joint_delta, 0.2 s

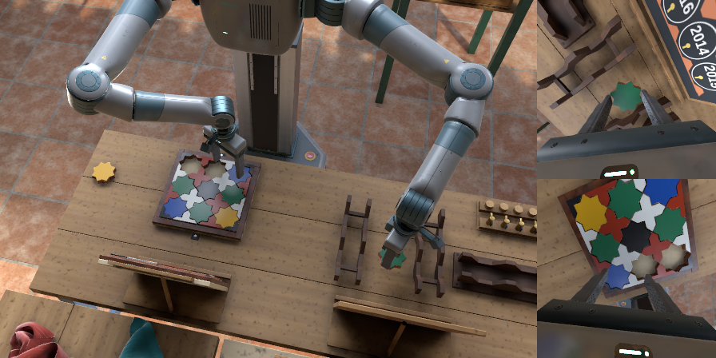R joints 87 14 -110 122 -104 74 -43, 415 2 74, 0 0 -100, -45 -89 0, 85. L joints 84 64 -100 84 -91 75 -92, 608 524 93, 0 0 -100, 92 -40 0, 69. Torso joints 735. Base. Camera 1257 333 1429, -51 -12 -85, -22 97 -1

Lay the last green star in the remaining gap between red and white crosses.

R508561492529495496518500 L536509513593496547582490 T499 B500500500
